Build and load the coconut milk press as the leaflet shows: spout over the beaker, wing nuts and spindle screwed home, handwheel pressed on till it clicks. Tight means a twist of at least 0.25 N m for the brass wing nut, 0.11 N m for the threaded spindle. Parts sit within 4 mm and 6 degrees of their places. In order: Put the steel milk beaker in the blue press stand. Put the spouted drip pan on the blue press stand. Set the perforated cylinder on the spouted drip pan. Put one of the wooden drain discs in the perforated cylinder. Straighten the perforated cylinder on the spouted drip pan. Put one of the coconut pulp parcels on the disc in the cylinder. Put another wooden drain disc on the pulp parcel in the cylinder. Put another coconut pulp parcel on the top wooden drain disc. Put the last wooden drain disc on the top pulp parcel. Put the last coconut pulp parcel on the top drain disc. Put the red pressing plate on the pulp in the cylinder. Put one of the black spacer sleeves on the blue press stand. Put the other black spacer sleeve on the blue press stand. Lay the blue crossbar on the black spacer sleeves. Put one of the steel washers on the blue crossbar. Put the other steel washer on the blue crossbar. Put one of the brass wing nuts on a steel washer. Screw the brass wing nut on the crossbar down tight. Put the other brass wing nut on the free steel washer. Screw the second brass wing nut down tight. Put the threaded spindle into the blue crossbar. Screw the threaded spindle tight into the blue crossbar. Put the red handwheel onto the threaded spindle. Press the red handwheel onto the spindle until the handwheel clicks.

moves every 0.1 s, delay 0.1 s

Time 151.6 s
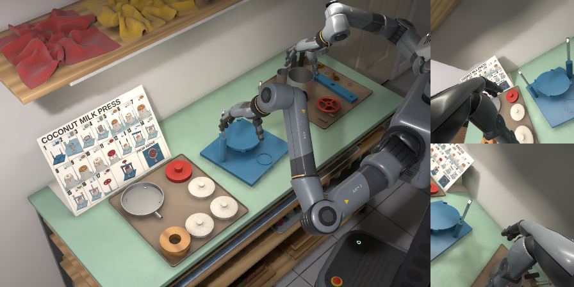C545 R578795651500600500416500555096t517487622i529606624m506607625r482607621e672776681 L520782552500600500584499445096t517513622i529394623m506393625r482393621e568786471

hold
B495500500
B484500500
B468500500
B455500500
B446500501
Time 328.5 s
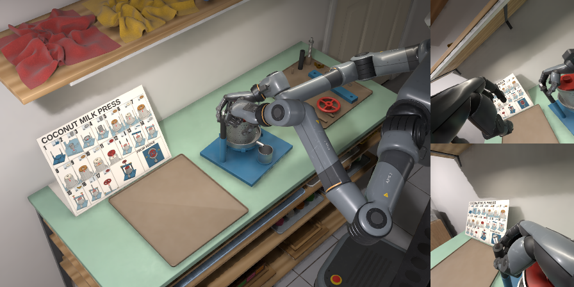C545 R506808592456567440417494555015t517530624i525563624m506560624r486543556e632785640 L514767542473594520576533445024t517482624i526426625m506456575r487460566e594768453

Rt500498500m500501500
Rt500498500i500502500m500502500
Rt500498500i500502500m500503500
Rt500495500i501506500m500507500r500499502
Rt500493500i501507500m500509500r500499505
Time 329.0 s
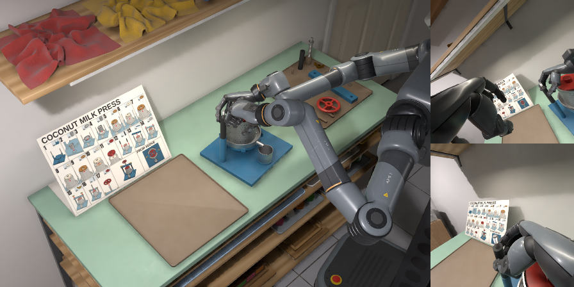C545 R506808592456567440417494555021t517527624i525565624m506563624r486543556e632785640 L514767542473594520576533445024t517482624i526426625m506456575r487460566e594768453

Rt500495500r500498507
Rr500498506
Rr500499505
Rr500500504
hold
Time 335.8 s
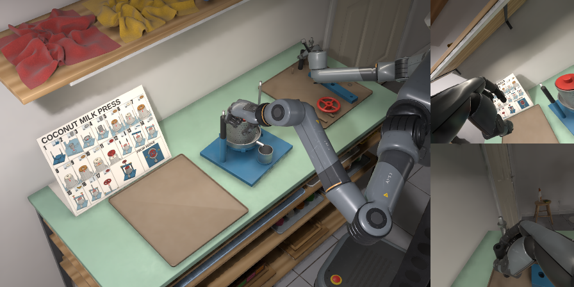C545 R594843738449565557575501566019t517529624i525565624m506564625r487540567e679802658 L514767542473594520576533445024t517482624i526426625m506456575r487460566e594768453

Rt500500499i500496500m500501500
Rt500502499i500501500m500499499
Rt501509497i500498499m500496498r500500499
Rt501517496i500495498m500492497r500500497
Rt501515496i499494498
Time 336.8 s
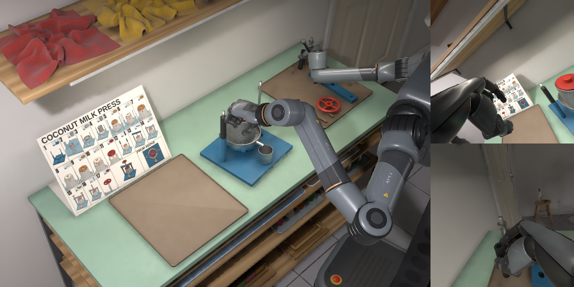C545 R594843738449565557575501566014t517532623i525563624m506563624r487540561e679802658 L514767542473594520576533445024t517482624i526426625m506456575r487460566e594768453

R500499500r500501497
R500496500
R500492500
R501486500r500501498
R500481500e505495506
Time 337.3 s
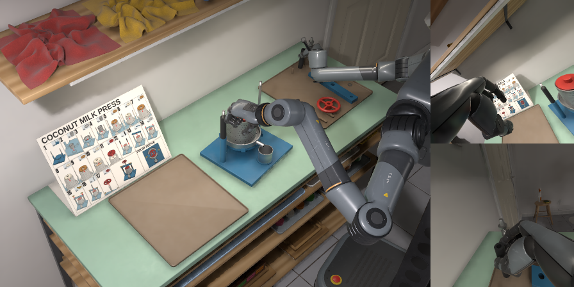C545 R594841738449565557575501566014t517532623i525563624m506563624r487541558e680802658 L514767542473594520576533445024t517482624i526426625m506456575r487460566e594768453

R498477497500499500500e505494506
R495474491500497500500e506496504
R489474479499494501500e508499502
R483474467498490502500e508501500
R479475461497488502500t502513496i499493498m500491497r500501500e507501499
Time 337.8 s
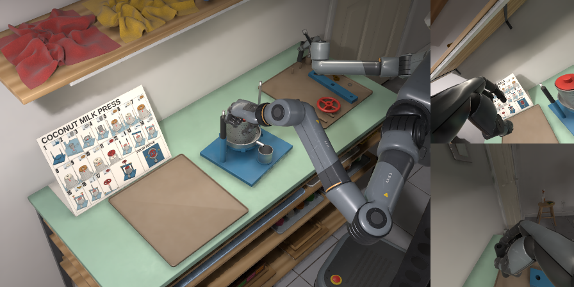C545 R591828732445565553570502571014t517532623i525563624m506563624r487542556e683800660 L514768542473594520576533444024t517482624i526426625m506456575r487460566e594768453

R478475460497488502500t502515495m500490496e503501499
R478475459498487502500t502517495i499492498m500489496e501501499
R478475459498487502500t502515495i499493498m500491496e499500499
R478475459497487502500t502517495i499492498m500490496e495500500
R477474459497487502500t502518494i499491497e492500500
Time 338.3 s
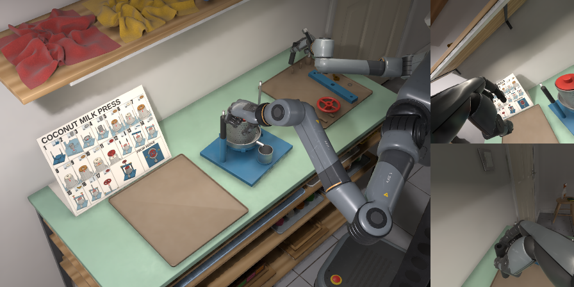C545 R577813707431564533550509586014t517532623i525562624m506562625r486543556e684801660 L514768542473594520576533445024t517482624i526426625m506456575r487460566e594768453

R478474460497487501500t501512496i500494498m500492497e489499500
R478474460497488501500e487498500
R477475459497488501500e485498500
R477475459497487501500e483497499
R477474460497487501500e481496499
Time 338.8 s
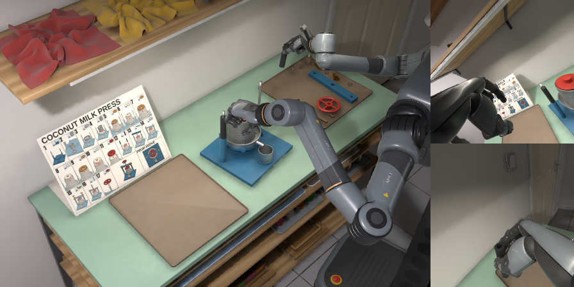C545 R565799684424564513529514595014t517531623i525562624m506562625r486543556e676800660 L514767542473594520576533445024t517482624i526426625m506456575r487460566e594768453

R477474459497487501500e478495498
R477474459497487500500e476495498
R477474459496487500500e474493497
R477475460496487500500e474492496
R478475460497488501500e473490495
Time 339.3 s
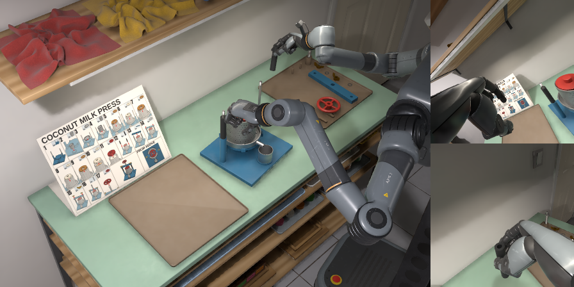C545 R552785662423564491505520598014t517531623i525562624m506562625r486543556e663796658 L514767542473594520576533445024t517482624i526426625m506456575r487460566e594768453

R478474460497488501500e472489494
R477474460497487500500t501513497e471488493
R478478462497487500500t501514496e473488492
R480483465497489500500e477490492
R487496477498493500500t502516495i499493498m500491496
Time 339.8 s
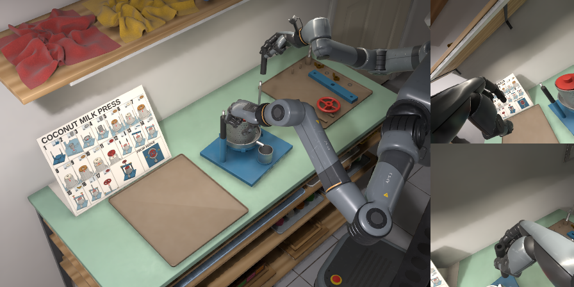C545 R540773640427562471484525595014t517531623i525562624m506562625r486543556e648790655 L514768542473594520576533445024t517482624i526426625m506456575r487460566e594768453

R495509490499497500500t502514496i500494498m500492496
R499510498t502513497i500495499m500492497
R500504500
R500500500500500501500
R500500500
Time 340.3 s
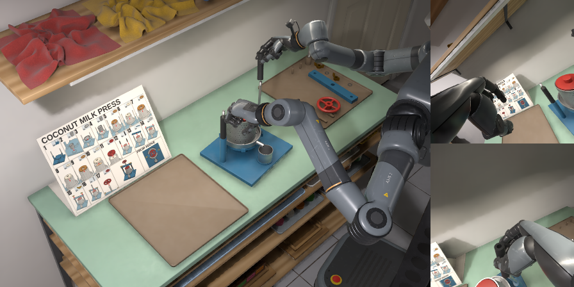C545 R539776637428562468481526595014t517532624i525563624m506562625r486543556e648792653 L514767542473594520576533445024t517482624i526426625m506456575r487460566e594768453

hold
hold
hold
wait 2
R500499499504498497500
R499500498508497495500
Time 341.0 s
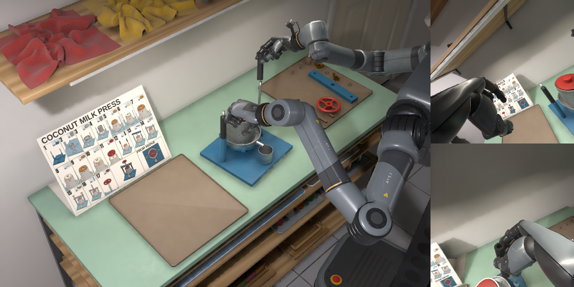C545 R539776637428562469481526595014t517532624i525563624m506562625r486543556e648791654 L514767542473594520576533445024t517482624i526426625m506456575r487460566e594768453

R499503498506498497500t500512496i500494498
R500505498
R501504499
R501502498500500500500
R501501498
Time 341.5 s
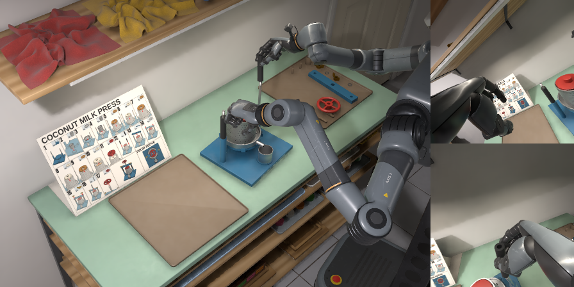C545 R538778637432567471479520596014t517531623i525562624m506562625r486543556e647790654 L514768542473594520576533445024t517482624i526426625m506456575r487460566e594768453

R500501498
R500501498
R500501498
R501500498502500500500
R501500497504500501500
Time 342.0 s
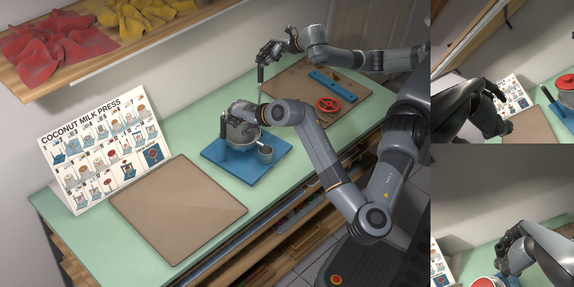C545 R539778636432567471479520596014t517531623i525562624m506562625r486543556e647791654 L514767542473594520576533445024t517482624i526426625m506456575r487460566e594768453

R501500496505500501500
R501501496506500501500
R501501496506500501500
R501502496506500502500
R501502495507500502500
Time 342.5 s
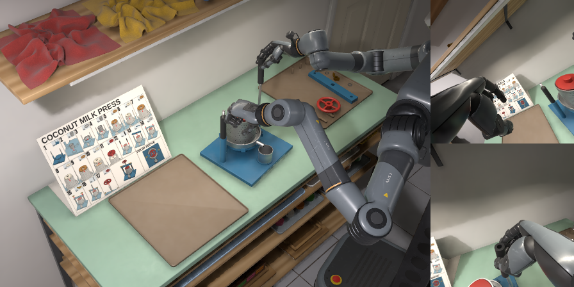C545 R539779634431568478479510597014t517531623i525562624m506562625r486543556e647790654 L514767542473594520576533445024t517482624i526426625m506456575r487460566e594768453

R502502495507501502500
R502503494508501502500e500497503
R501504494509500501500
R501502496506500501500
hold
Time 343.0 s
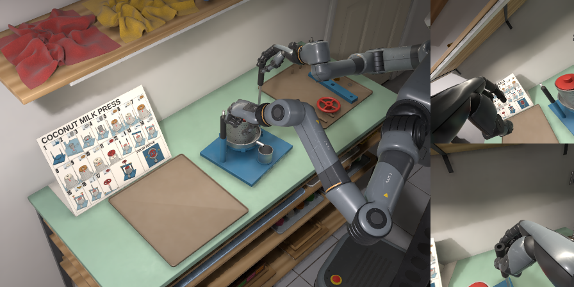C545 R540780631428569489480494598014t517531623i525562624m506562625r486543556e648790655 L514767542473594520576533445024t517482624i526426625m506456575r487460566e594768453

hold
R500500500
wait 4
R500504500500500499500
R499509501499500498500t502512496m500492496
R499517501
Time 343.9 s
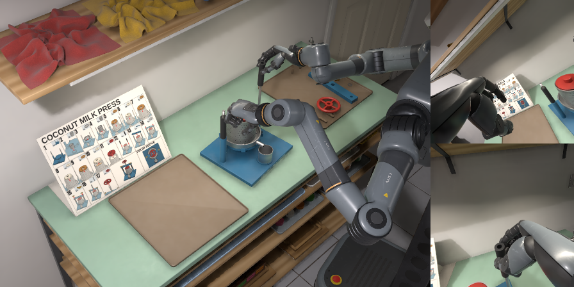C545 R540782631429569489480495598014t517531623i525562624m506562625r486543556e648790654 L514767542473594520576533445024t517482624i526426625m506456575r487460566e594768453

R500524501
R501529500
R501531500e510508499
R500532500e510507500
R500531500e509508499
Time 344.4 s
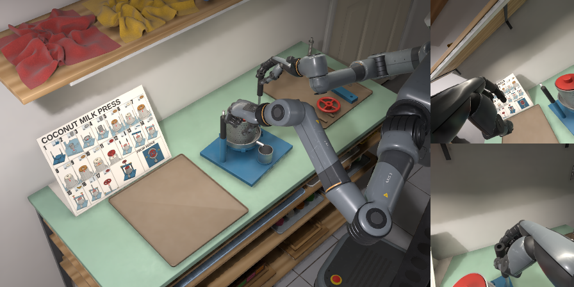C545 R539796631429570489480495598014t517531623i525562624m506562624r486543556e653795654 L514767542473594520576533445024t517482624i526426625m506456575r487460566e594768453

R500528500e508508498
R500522500
R501516500
R501511500
R500505500
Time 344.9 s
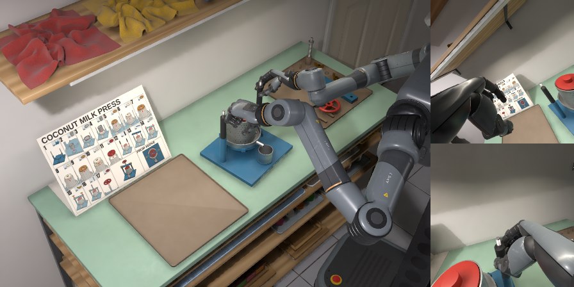C545 R539808631429570489480495598014t517531623i525562624m506562624r486543556e656798653 L514767542473594520576533445024t517482624i526426625m506456575r487460566e594768453

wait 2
Rt500506499i500497500m500496499
Rt499500500i500499500m500499500
Rt500499500i500501500m500501500
Rt500499500i500502500m500502500
Rt500498500i500503500m500502500
Rt500498500i500503500m500503500
Rt500493500i501507500m500508500r500499504
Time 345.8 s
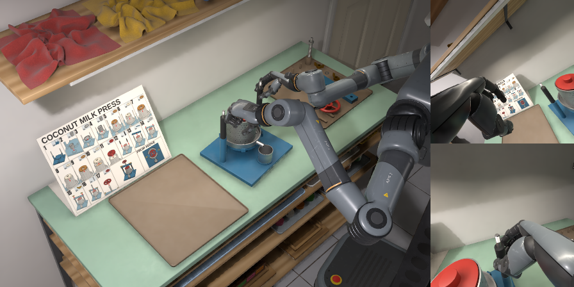C545 R539809631429570489480496598020t517529623i525565624m506564625r486543556e656798652 L514767542473594520576533445024t517482624i526426625m506456575r487460566e594768453

Rm500507500r500498506
Rr500497507
Ri500502500r500498506
Rt500499500i500501500
Ri500501500r500500503
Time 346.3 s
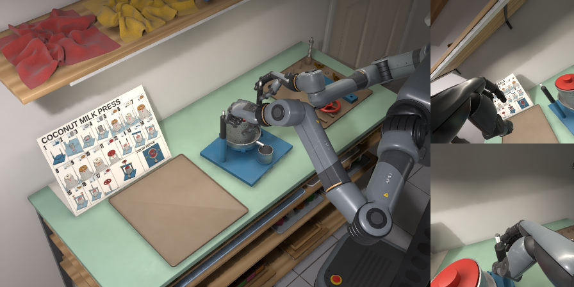C545 R539809631429570489480496598033t517522623i526571624m506572625r487540565e656798652 L514767542473594520576533445024t517482624i526426625m506456575r487460566e594768453

hold
hold
R505495501
R510490502
R517483503
R523480505500498499500t500497500i500503500m500503500e514496513
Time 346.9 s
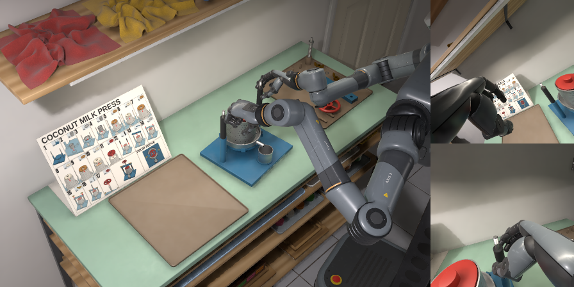C545 R542806632429570489480496598034t517522623i526572624m506572625r487540567e658798654 L514768542473594520576533445024t517482624i526426625m506456575r487460566e594768453

R526484513502493497500t500493500i501507500m500507500e525492521
R528491522504488496500e536489526
R528496526504484495500e543485528
R527498527504483495500i500501500e544481527
R526498527505483495500
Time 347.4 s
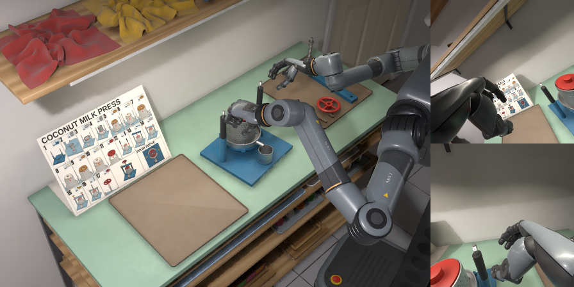C545 R557800641437575479461492592047t517515623i526579625m506579625r487540567e677792667 L514768542473594520576533444024t517482624i526426625m506456575r487460566e594768453

R525498526505482494500
R525498526505482494500
R525499526505482495500
R526500526505482495500e538458513
R526500526505483494500
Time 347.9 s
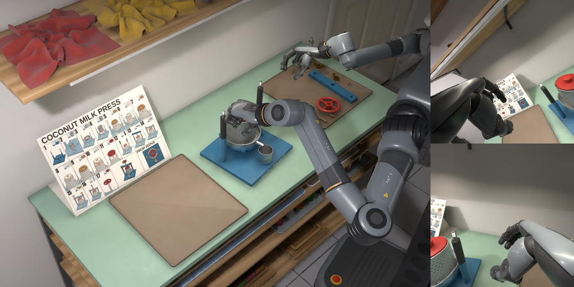C545 R570800653451582469435490575047t517515623i526579625m506579625r487540567e695779674 L514767542473594520576533445024t517482624i526426625m506456575r487460566e594768453

R525501525505483494500
R524503524505482495500
R523506524505482496500
R523510524506483497500
R523513523506483497500
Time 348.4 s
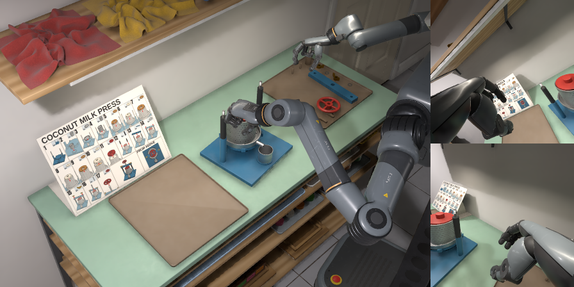C545 R584802665470589465413491549047t517515623i526579625m506579625r487540567e710756677 L514767542473594520576533445024t517482624i526426625m506456575r487460566e594768453

R522515522507483497500
R521518520507482498500
R521521519507482498500
R520523519508482499500
R520523519508482500500
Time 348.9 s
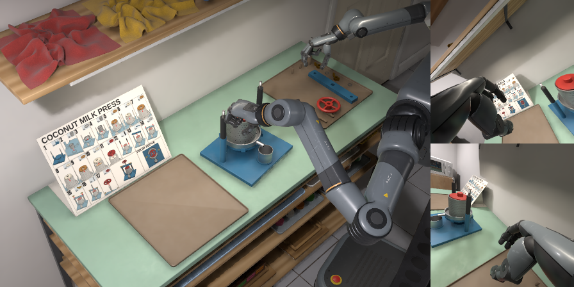C545 R597812678485594470402489514047t517515623i526579625m506579625r487540567e714749676 L514767542473594520576533445024t517482624i526426625m506456575r487460566e594768453

R520523518507482499500
R520523518507483499500
R520524518508483499500
R520524518508482499500
R520524519508482500500
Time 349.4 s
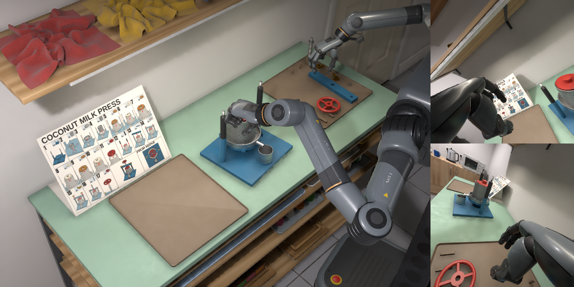C545 R608825688494598480402490481047t517515623i526579625m506579625r487540567e713755676 L514767542473594520576533445024t517482624i526426625m506456575r487460566e594768453

R520524519508482500500
R520524518508483499500
R520523518508483499500
R521524518508482499500
R519525517507483499500e492511500
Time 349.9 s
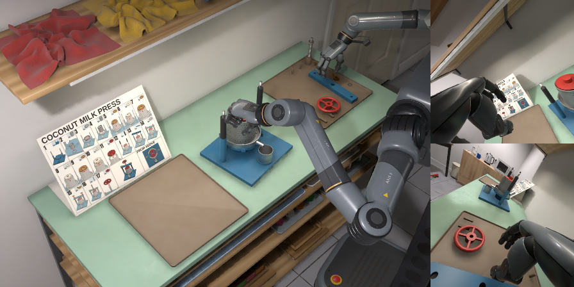C545 R618837697498600491412494452047t517515623i526579625m506579625r487540567e711761676 L514767542473594520576533445024t517482624i526426625m506456575r487460566e594768453

R514525513505488499500e492509500
R507523508503494500500
R503514502502497500500
R501505500
hold
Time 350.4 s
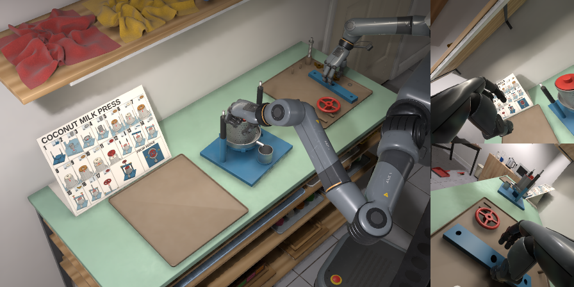C545 R624849703499600499423499436047t517515623i526579625m506579625r487540567e708767676 L514768542473594520576533445024t517482624i526426625m506456575r487460566e594768453

hold
hold
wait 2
R500507500499501500500
R500513500
R500515500
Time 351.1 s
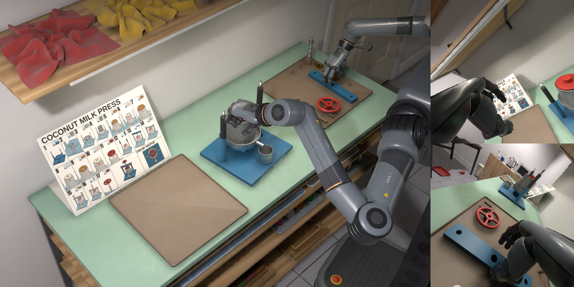C545 R624850703499600499423499437047t517515623i526579625m506579625r487540567e707768676 L514767542473594520576533445024t517482624i526426625m506456575r487460566e594768453

R499513500
R500512500
R500511499
hold
R500502500
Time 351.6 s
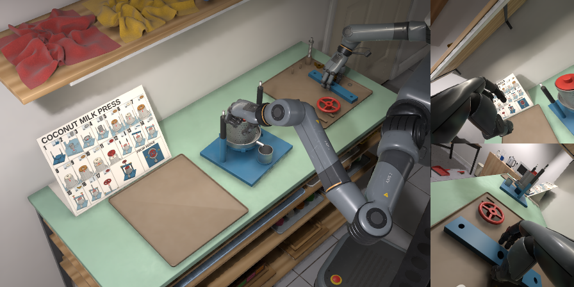C545 R624857703499600498422499437047t517515623i526579625m506579625r487540567e705772675 L514767542473594520576533445024t517482624i526426625m506456575r487460566e594768453

R500500500
Rt500505500i500495500m500495500
hold
Rt500505500i500495500m500495500
Rt500504500i500495500m500495500
Rt500499500i500495500m500495500
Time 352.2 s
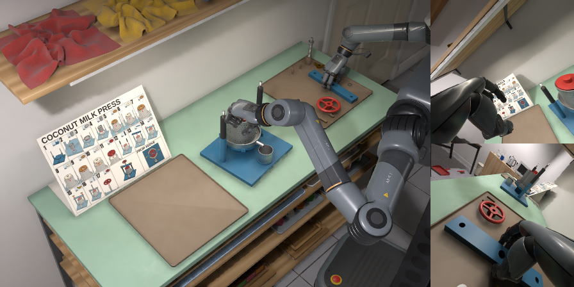C545 R624857703499600499422499437038t517519624i526573625m506574625r487540567e705772675 L514767542473594520576533445024t517482624i526426625m506456575r487460566e594768453

Rt500504500i500499500m500498500
Rt501514498i500495499m500494498r500500498
Rt502525494i499491498m500491496r500500497
Rt502527492i499489497m500489495
Rt503527493i499486497m500486496r500500497
Rm500486496r500500497
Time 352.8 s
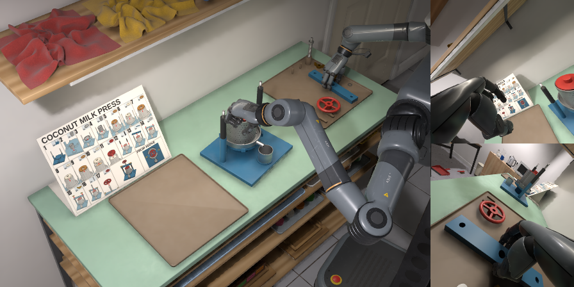C545 R624857703499600499422499437034t517522623i526572624m506572624r487540564e705772675 L514767542473594520576533445024t517482624i526426625m506456575r487460566e594768453

hold
Rr500500497
Rt501514497i499493499m500493498r500500499
Rt500501500i500501500m500500501r500500501
Rt500499500m500501500r500500502
Rt500499500i500502500m500502500
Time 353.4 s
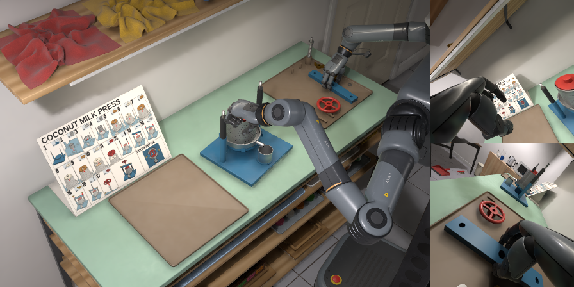C545 R624857703499600499422499437038t516519624i526573625m506573625r487540562e705772675 L514767542473594520576533445024t517482624i526426625m506456575r487460566e594768453

Rt500499500i500502500m500502500
Rt500498500i500503500m500503500
Rt500495500i500505500m500505500r500500502
Rr500500503
Rt500498500r500500503
Rr500500503
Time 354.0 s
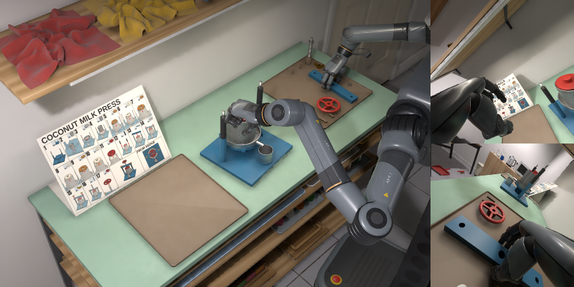C545 R624857703499600499422499437048t516514624i526578625m506579625r487540564e705772675 L514767542473594520576533445024t517482624i526426625m506456575r487460566e594768453

hold
hold
R500492500
R500485500
R501481500
R500481500
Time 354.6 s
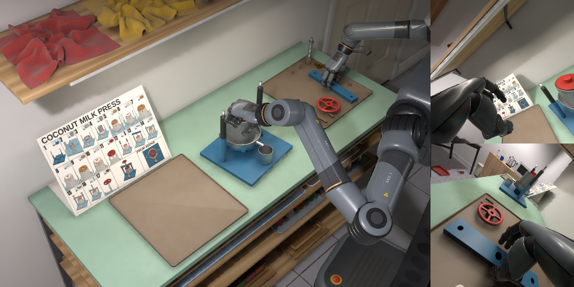C545 R624852703499600499422499437048t516515624i526579625m506579625r487540567e707769676 L514767542473594520576533445024t517482624i526426625m506456575r487460566e594768453

R500481500
R500483500
R501495500
R500507500
R500509500
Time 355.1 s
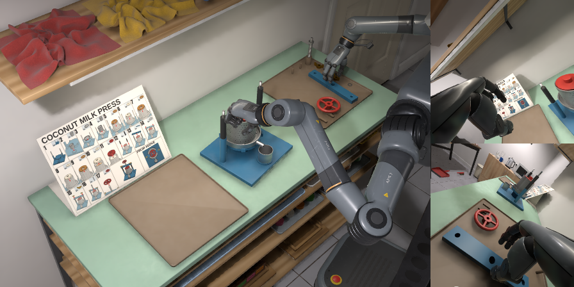C545 R624847703499600499422499437048t516515624i526579625m506579625r487540567e708767676 L514767542473594520576533445024t517482624i526426625m506456575r487460566e594768453

hold
hold
R500500500
hold
hold
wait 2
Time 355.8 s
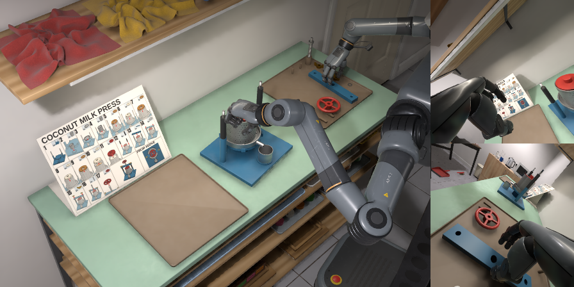C545 R624849703499600499422499437048t516515624i526579625m506579625r487540567e708768676 L514767542473594520576533445024t517482624i526426625m506456575r487460566e594768453

R500507500
R500514500499500500500
R500516499e494506500
R500514500
R500511500
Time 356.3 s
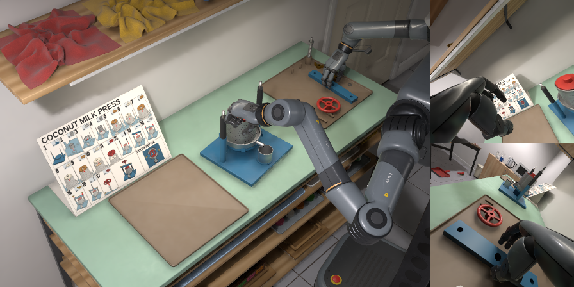C545 R624854703499600498422498437048t516515624i526579625m506579625r487540567e706770676 L514767542473594520576533445024t517482624i526426625m506456575r487460566e594768453

R501511499
R501506500
R500502500
hold
Rt500506500i500495500m500494500
hold
